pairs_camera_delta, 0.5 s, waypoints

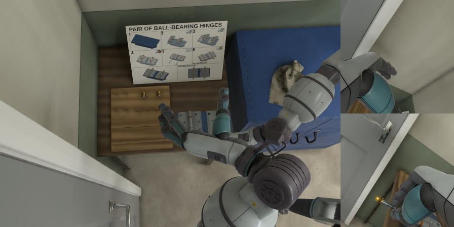R 224 146 1325, -33 29 90, -94 -5 -33, 2, tips 21 46 153, 30 68 155, 6 69 154. L 55 -24 715, -18 -77 61, 96 -28 -7, 119, tips 21 14 152, 30 -130 154, 6 -130 154. Base. Camera 1385, 0 -29 -96

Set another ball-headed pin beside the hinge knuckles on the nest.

R: position x=+0 y=-13 z=+4 grip=-2 thumb thumb_x=+3 thumb_y=+18 thumb_z=-6 index index_x=-1 index_y=-11 index_z=-4 middle middle_x=+0 middle_y=-5 middle_z=-2 | L: position x=+0 y=+0 z=+0 rotation rx=+0.1 ry=-0.1 rz=-0.1 thumb thumb_x=+0 thumb_y=+0 thumb_z=+0 middle middle_x=+0 middle_y=+0 middle_z=+0 | base forward=+0 left=+0 turn_left=+0.0
